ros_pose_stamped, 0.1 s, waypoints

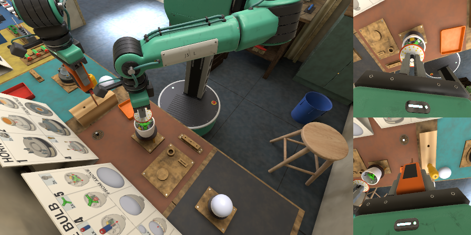R 708 -175 261, 0 1 -100, -21 -98 -1, 42. L 705 48 203, 1 0 -100, -72 -70 -1, 11. Base. Camera 958 278 657, -52 -21 -83, -43 90 3
right_pose: {position: {x: 0.7085, y: -0.1746, z: 0.2615}, orientation: {x: -0.994, y: 0.108, z: 0.002, w: 0.006}}
right_gripper: {position: 0.0419}
left_pose: {position: {x: 0.7046, y: 0.0478, z: 0.2034}, orientation: {x: -0.921, y: 0.389, z: -0.004, w: 0.003}}
left_gripper: {position: 0.0110}
base: {forward: 0.0000, left: 0.0000, turn_left: 0.000}

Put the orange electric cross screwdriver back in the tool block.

right_pose: {position: {x: 0.7164, y: -0.2332, z: 0.2462}, orientation: {x: -0.993, y: 0.115, z: 0.001, w: 0.005}}
right_gripper: {position: 0.0320}
left_pose: {position: {x: 0.7010, y: 0.0437, z: 0.2056}, orientation: {x: -0.924, y: 0.383, z: -0.003, w: 0.003}}
left_gripper: {position: 0.0000}
base: {forward: 0.0002, left: 0.0002, turn_left: 0.000}
